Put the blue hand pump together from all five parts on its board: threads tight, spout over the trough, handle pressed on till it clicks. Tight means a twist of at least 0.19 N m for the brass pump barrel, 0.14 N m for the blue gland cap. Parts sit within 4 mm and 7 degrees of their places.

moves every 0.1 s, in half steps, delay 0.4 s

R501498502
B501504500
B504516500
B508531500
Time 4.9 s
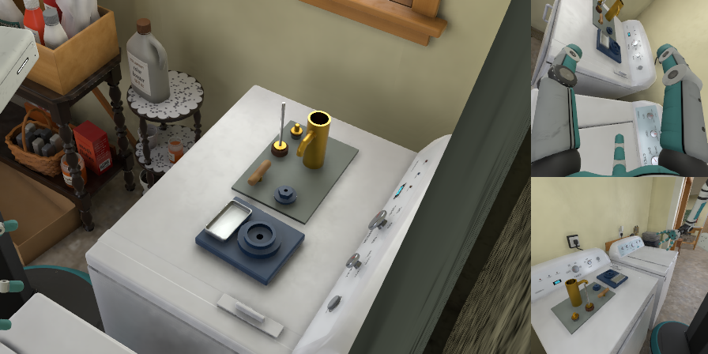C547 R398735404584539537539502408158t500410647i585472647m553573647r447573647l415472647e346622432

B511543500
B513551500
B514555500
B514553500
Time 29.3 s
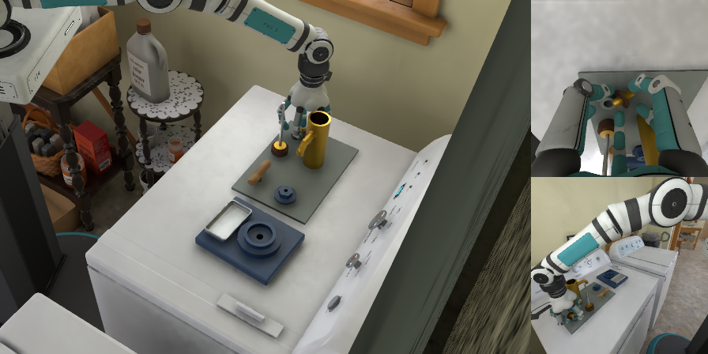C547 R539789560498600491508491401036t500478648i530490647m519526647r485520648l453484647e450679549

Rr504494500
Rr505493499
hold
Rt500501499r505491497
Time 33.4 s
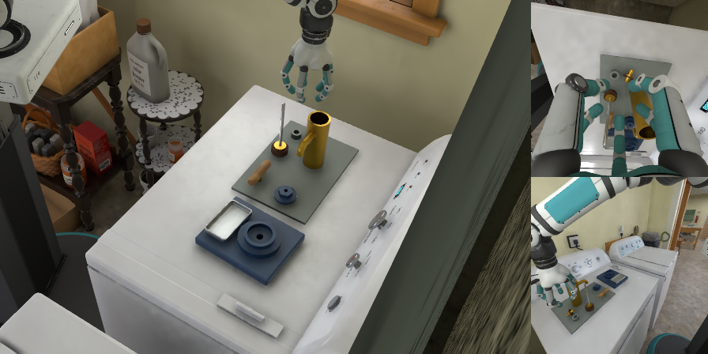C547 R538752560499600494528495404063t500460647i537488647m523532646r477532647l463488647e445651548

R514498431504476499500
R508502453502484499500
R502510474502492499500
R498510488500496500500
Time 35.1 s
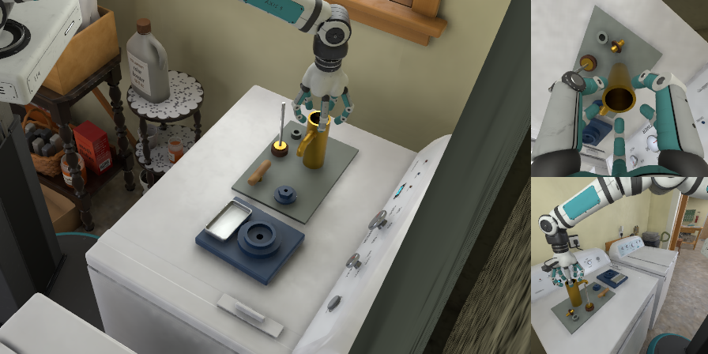C547 R544756537500600500558500419068t500459647i540487647m525535646r475534647l460487647e448657535

R497496499
Rt500501500i498500500m499499500r501499500l501500500
R497498499t500505500i495501500m497496500r503496500l504502500
R497500499t500505500m495494500r505493500l507503500
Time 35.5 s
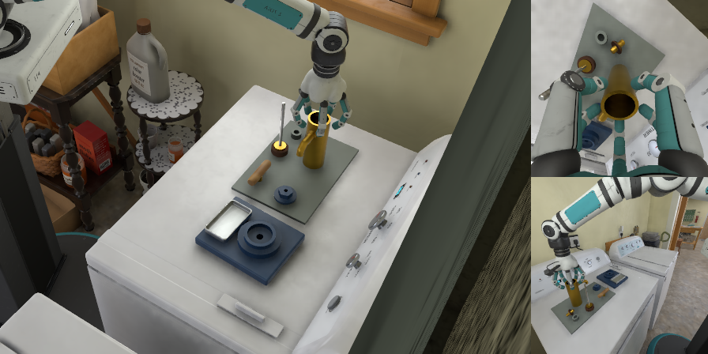C547 R544759537500600500558500419066t500459647i539488647m524533646r476533646l462487646e449658535

Rt500505500i495502500m497496500r503496500l504502500
Rt500505500i495502500m497496500r503496500l504501500
Rt500505500i495502500m498497500r502497500l504501500
Rt500511496i486504494m491488494r509487494l515505494
Rt500521490i472509485m483476485r518475484l528509485
Rt500525487i467511480m479471480r521471479l534511480
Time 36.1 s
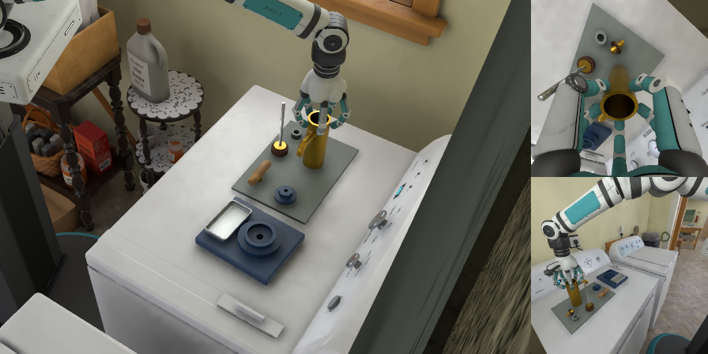C547 R544760537500600500558500419054t500464647i533489647m520528646r480528647l466489646e449659535

R497496497t500522488i470509483m482474483r519474482l530509483
R496490493t500522489
R495484489m481474483
R488482476t500524487i467510480m480472480r520472480l532510481
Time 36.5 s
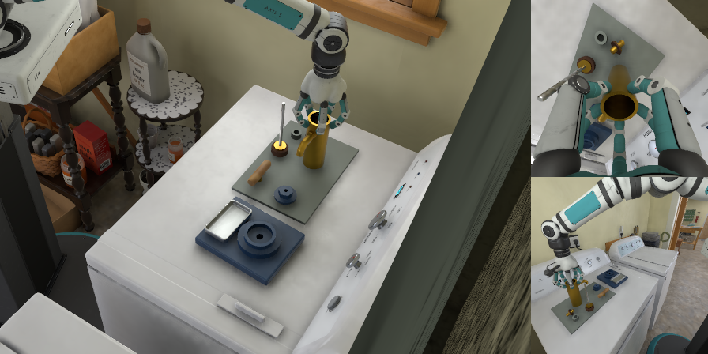C547 R544760537500600500558500419049t500467646i531490646m519526646r481526646l469490646e449659535

R484484463t500525487i466510479m479471479r521471479l533511480
R482486455
R482488455l534511479
R482482455
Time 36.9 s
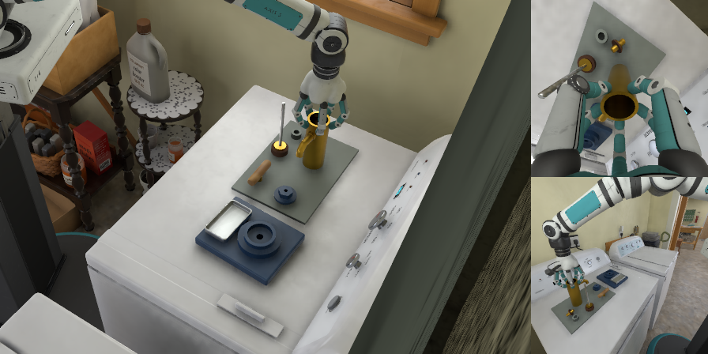C547 R544760536500600501558500419049t500467646i531491646m519526646r481526646l469490646e449658535

R482484457
R485488465
R485494471
R491496484
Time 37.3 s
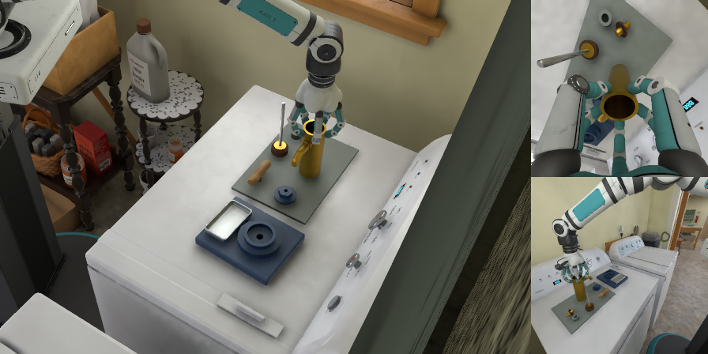C547 R540759525501600501558500419048t500468646i531491646m519526646r481526646l469490646e447652529

R495500491498500501500
hold
hold
hold
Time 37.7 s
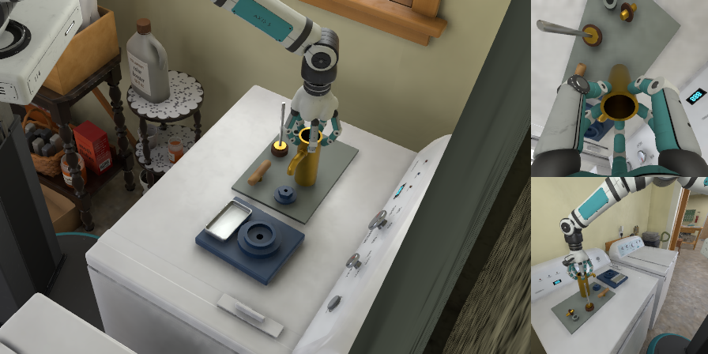C547 R538759519501600501558500419048t500468646i531491646m519526646r481526646l469490645e446650527

hold
R497498499500498500500t500513495i481505492m489484492r512484492l518506492
R497500499500496500500t500501500i499500500m500499500r500499500l501500500
R496498499500496500500t500499500i501500500m500501500r500501500l499500500
hold
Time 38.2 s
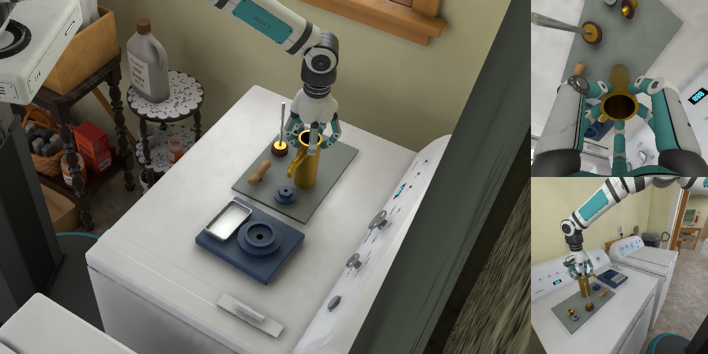C547 R538760519500600500558500419048t500468646i531491646m519526646r481526646l469490646e446651527

R495498497500496500500t500500499i500500499m500500499r500500499
R495494497t500499499r500500499l500500499
R495478497t500496500i504498500m503503500r497504500l496499500
R497460503500498500500t500493500i506497500m505505500r496506500l493498500
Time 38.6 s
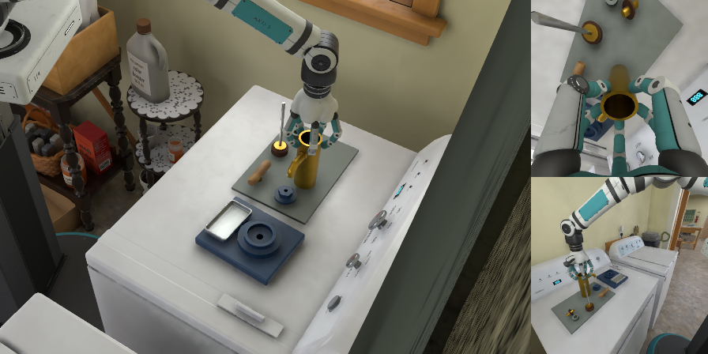C547 R538760519501600500560500420052t500466647i533490647m520528646r480527646l468489646e446651527

R501458531500494500500t500495501i506497500m505505501l494498501
R504470566501488502500i503498500m502503500
R509484589501484502500r499501500
R510494600500484500500r500500501
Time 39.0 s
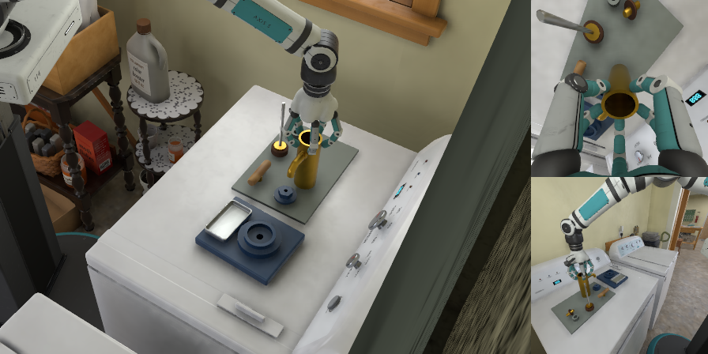C547 R538757519501600500562500421057t500463646i536489646m521530646r479530646l466489646e445648527

R509502602500484500500
R509512596500482500500
R506542572502482499500
R501574544502484499500
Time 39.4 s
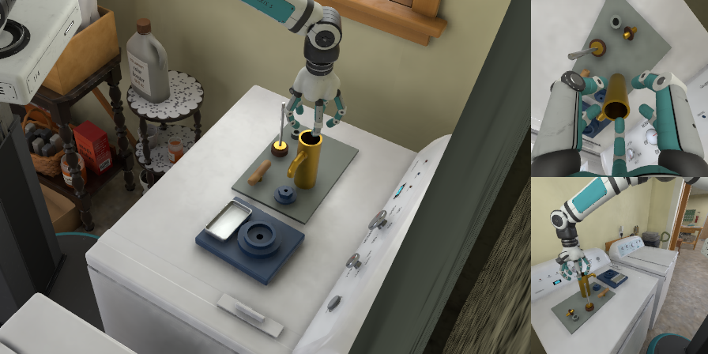C547 R540752534500600500569500427066t500459647i540487646m524534646r476534646l461488646e446649535

R500588519502486499500
R499588504499488498500
R497574499499492498500
R496558499
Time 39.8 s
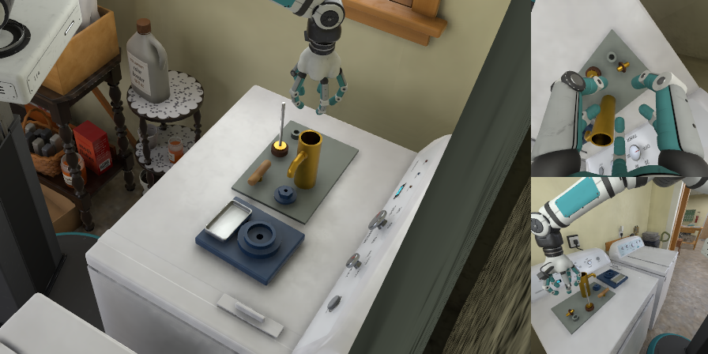C547 R542758553500600500577500437066t500459647i540487646m524534646r476533647l461488646e448658543

R495540497
R497526497
R497512497
R497502499
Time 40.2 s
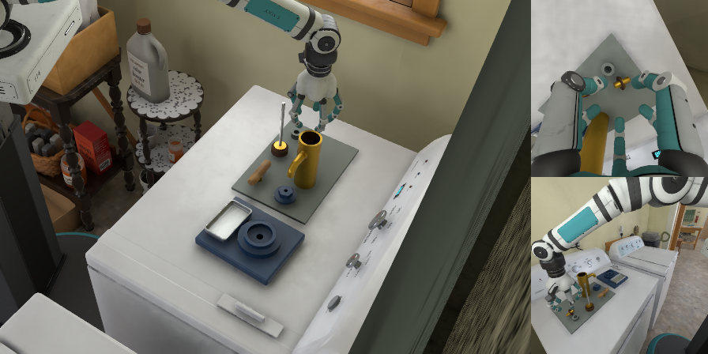C547 R542776554500600500582500443066t500459647i540487646m524534646r476533647l461488646e450670544

hold
hold
Rt500511503i497501500m499498500r504494502
Rt500510503
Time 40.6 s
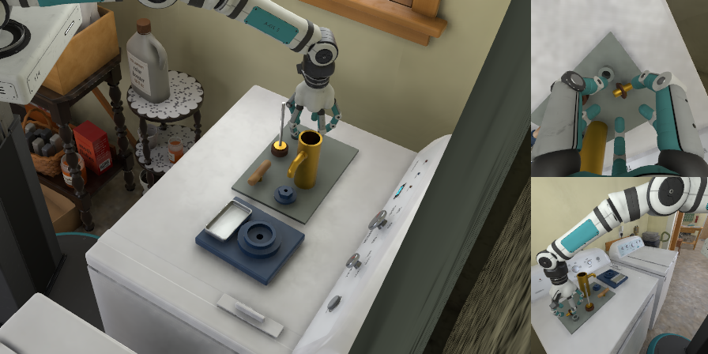C547 R542782554500600500582500443066t500459647i540487646m524534646r476533647l461488646e451673544

Rt500510503
Rt500514499r504494501
Rt500516498r504494501
Rt500516496r504494501
Rr504494501
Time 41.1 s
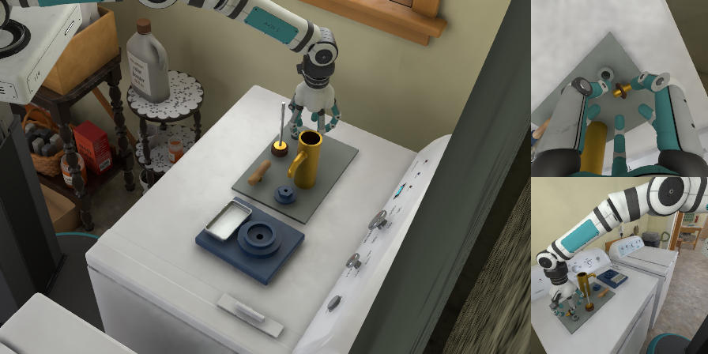C547 R542782554500600500582500443056t500468650i538488646m523532646r479529649l461488646e451673544

Rr505493499
Rt500501500r506492498
Rr507491497
Rr506492497
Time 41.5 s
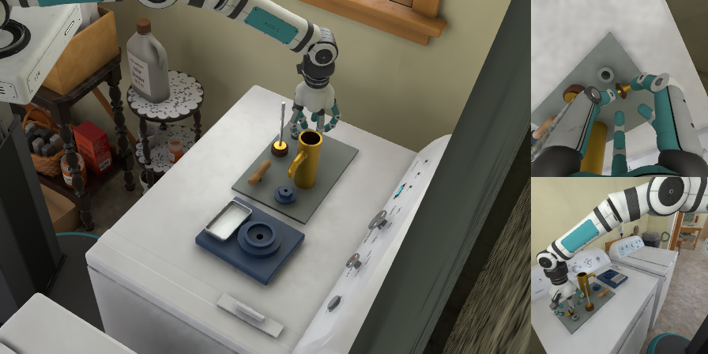C547 R542782554500600500582500443039t500485647i537488646m523532646r483523650l461488646e451673544

hold
R497498499
R497504499
R497512499
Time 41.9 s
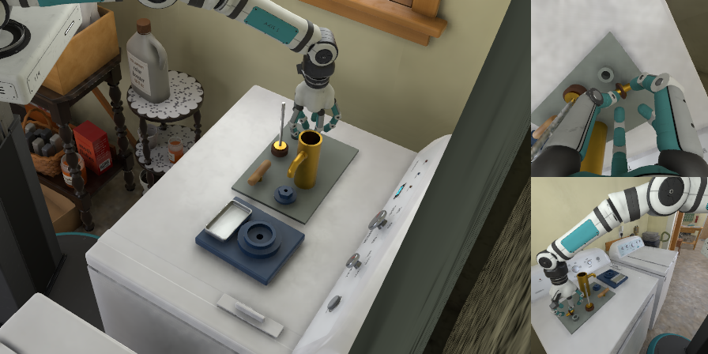C547 R542782554500600500582500443029t500487647i537488646m523532646r491513648l461488646e451673544

R497516497
R497514497
R497512499
R496510499
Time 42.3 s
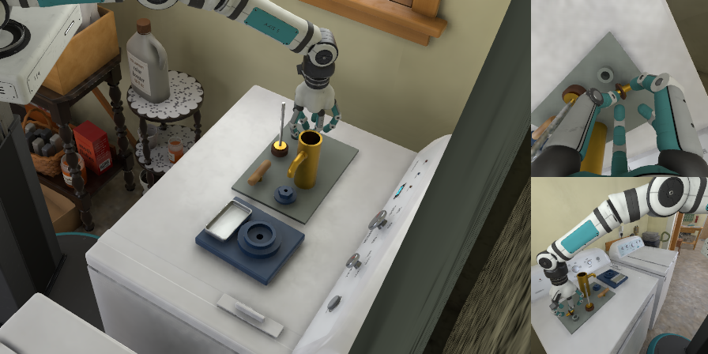C547 R542783554500600500582500443027t500487647i537488646m523532646r492510647l461488646e451674544

R497506497500496500500
R499500496500490500500
R500498494500484500500
R502496493502480499500
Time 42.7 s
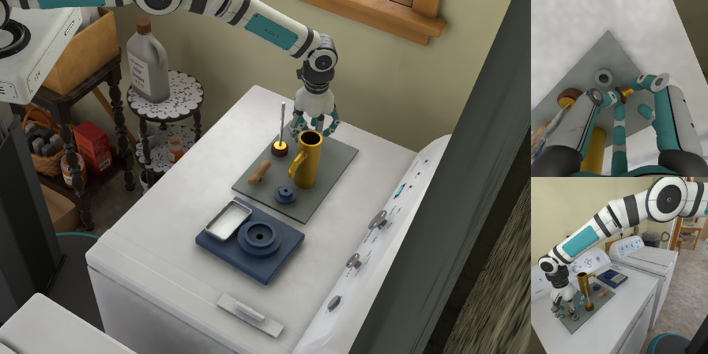C547 R542786554500600500582500443027t500487647i537488646m523532646r492510647l461488646e451677544

R502496493502476499500
R502498493500474500500
R502498493500472500500
R504498492500472500500t500501500
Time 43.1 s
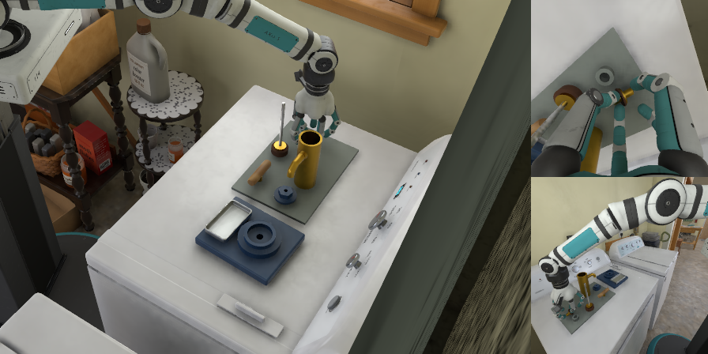C547 R543787554500600500587500450027t500487647i537488646m523532646r492510647l461488646e451678544

R504498492500476500500
R502498493500480500500
R501496496500484500500
R499496498499490498500t500499500
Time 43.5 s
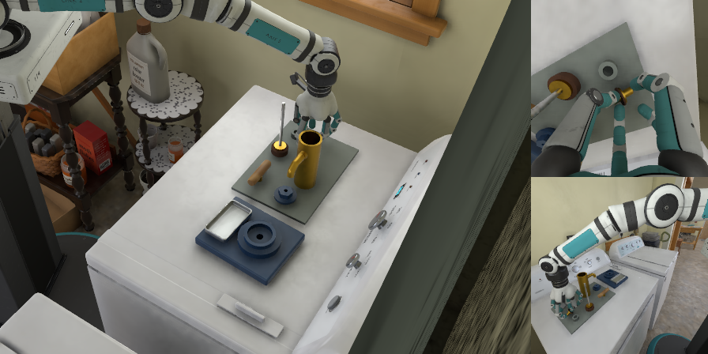C547 R544787552500600500596500471027t500488647i537488646m523532646r492510647l461488646e451681543

R497498499499494498500
hold
hold
hold
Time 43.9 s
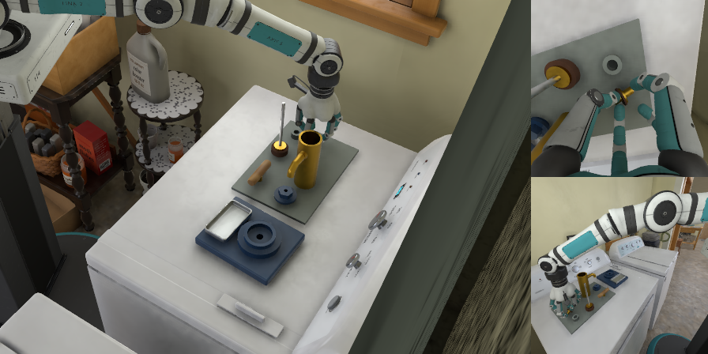C547 R545787552500600500598500482026t500488647i537488646m523532646r492510647l461488646e451684542

R495498497500496500500
R495498497500490500500
R494498494500488500500
R493498490502488499500
R492500488
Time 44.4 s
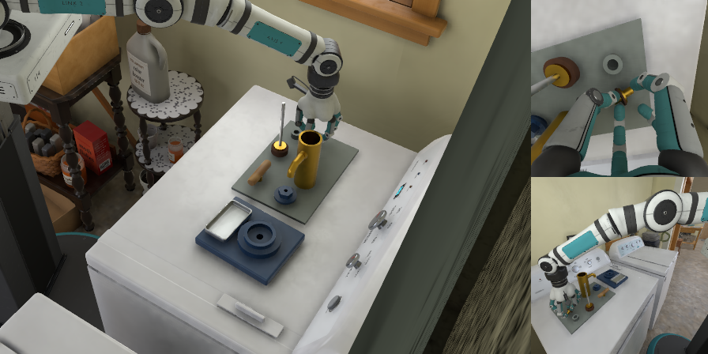C547 R545787552500600500599500485027t500487647i537488646m523532646r492510647l461488646e451683542

R492500488500498500500
R491502490
R493502490
R493502490
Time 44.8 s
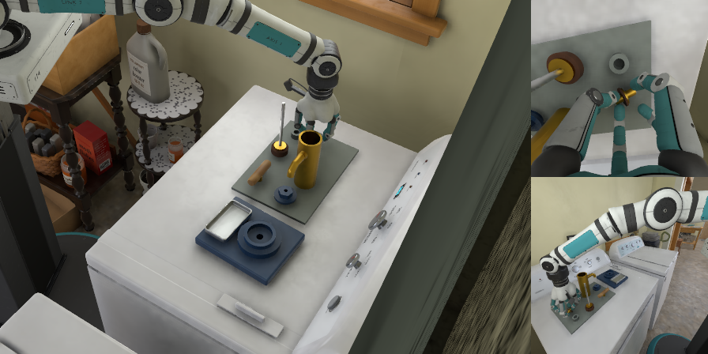C547 R544787551500600501600500493027t500487647i537488646m523532646r493510647l461488646e451682542

R493502490
R495502489
R495504491
R493504492
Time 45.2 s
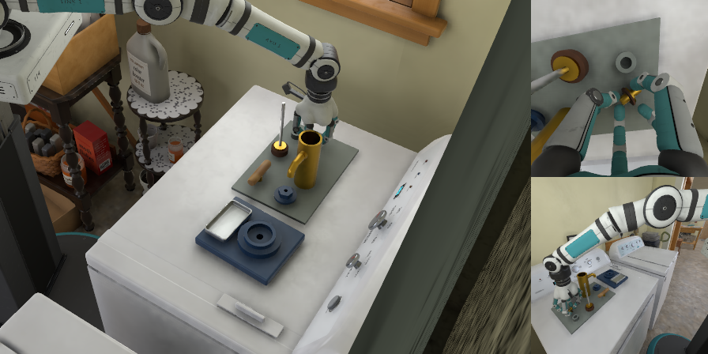C547 R543788548500600500600500493027t500487647i537488646m523532646r493510647l461488646e452681541

R494504494
R496500495
hold
hold
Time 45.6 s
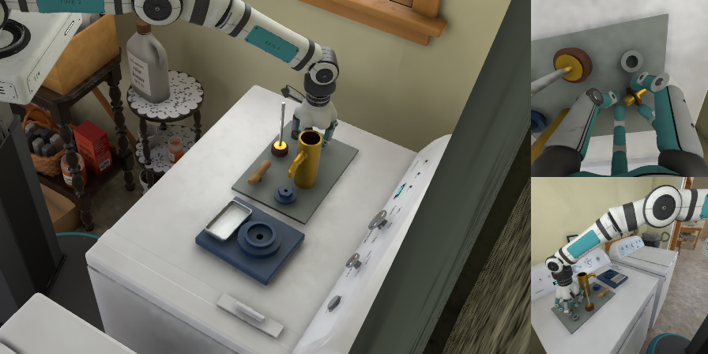C547 R543790547500600500600500493027t500487647i537488646m523532646r493510647l461488646e452680540

hold
R496488499500496500500
R496478501500492500500
R500478508500488500500
R504484513500484500500
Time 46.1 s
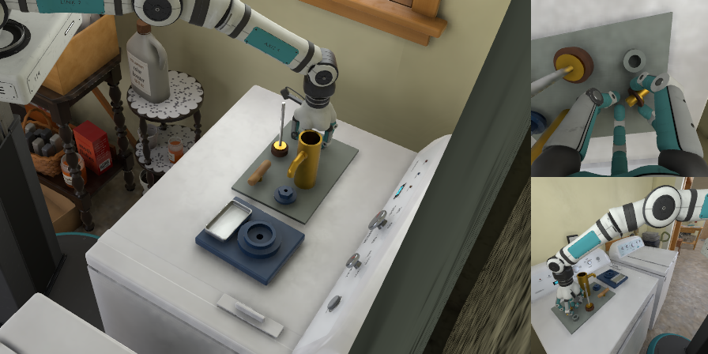C547 R543790546500600500600500493027t500487647i537488646m523532646r493510647l461488646e452681540

R505492517500484500500
R506496519500484500500
R503504516
R500508508502496499500
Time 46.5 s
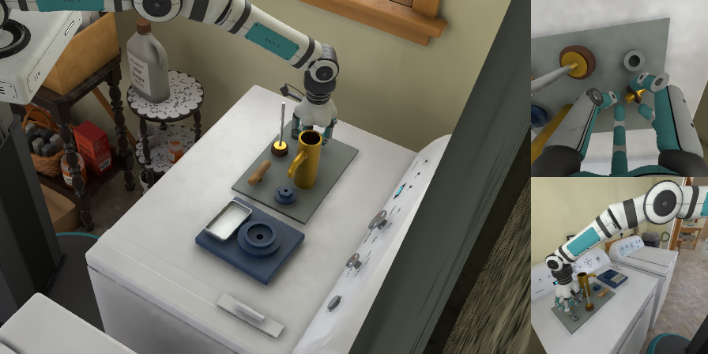C547 R543787547500600500600500498027t500487647i537488646m523532646r493510647l461488646e452678540

R499508503
R497500499t500501500
Rr501499500
Rt500502499r501498500
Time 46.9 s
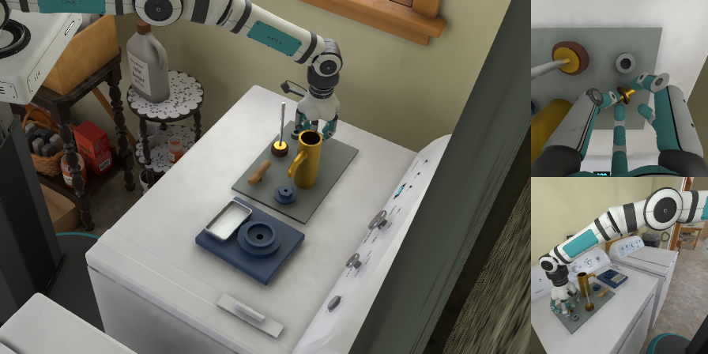C547 R545787551500600500600500509027t500487647i537488646m523532646r493510647l461488646e451683542

Rt500503499r501497500
R497500497
R498500494r501496498
R495500491
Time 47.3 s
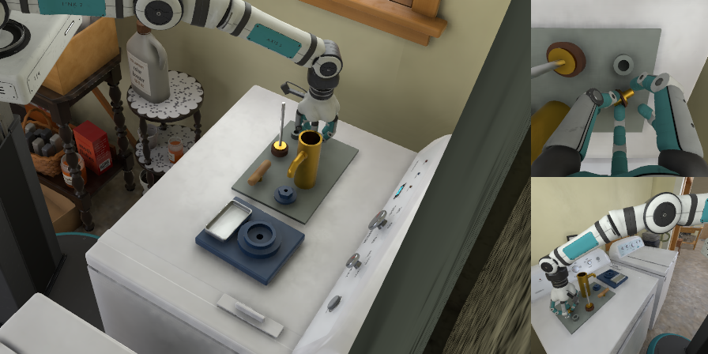C547 R545788552500600501600500509027t500487647i537488646m523532646r493511647l461488646e451685542

R495502489
R495502491
R495502491
R495502491t500500499r500500499
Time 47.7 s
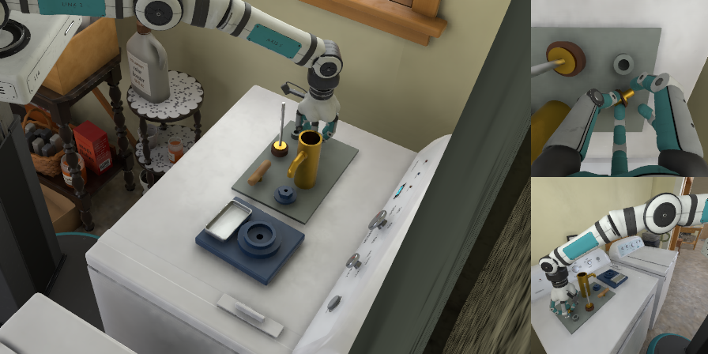C547 R545788551500600501600500509026t500488647i537488646m523532646r493510648l461488646e451685542

R495504489r499501499
R493504492
R493504492
R495502491r500499501
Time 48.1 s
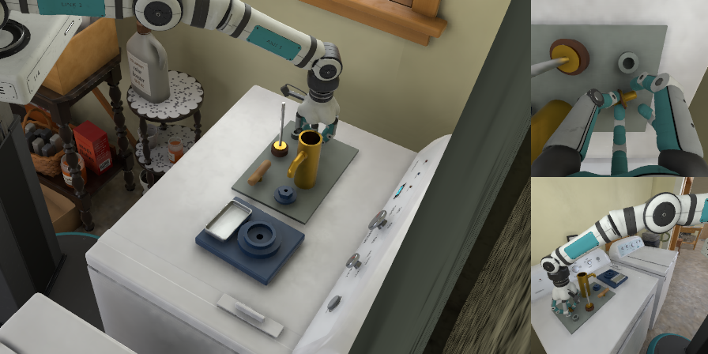C547 R545788550500600501600500509026t500488647i537488646m523532646r493510647l461488646e452684541

R498502492r501498501
R496502493
R496502493
R496500495t500501500
